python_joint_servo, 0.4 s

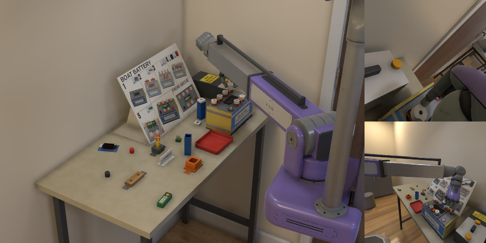R joints 41 89 322 -33 -107 116, 553 -580 136, 0 -1 -100, -95 -32 0, 4, tips 15 30 122, 16 66 122, 7 33 70, -7 29 65, -16 31 56. Torso joints 697. Base. Camera -219 1504 1245, 37 -78 -50, -90 -44 0
arm.servo_j([0.720, 1.559, 0.322, -0.579, -1.863, 2.016])
arm.gripper.move(0.004)
arm.move_thumb(0.015, 0.030, 0.122)
arm.move_index(0.016, 0.066, 0.122)
arm.move_middle(0.007, 0.033, 0.070)
arm.move_ring(-0.007, 0.029, 0.065)
arm.move_little(-0.016, 0.031, 0.056)
torso.move(0.697)
base.move(0.000, 0.000, 0.000)

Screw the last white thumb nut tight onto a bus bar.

arm.servo_j([0.719, 1.560, 0.321, -0.582, -1.858, 1.991])
arm.gripper.move(0.007)
arm.move_thumb(0.014, 0.028, 0.122)
arm.move_index(0.016, 0.067, 0.122)
arm.move_ring(-0.007, 0.029, 0.064)
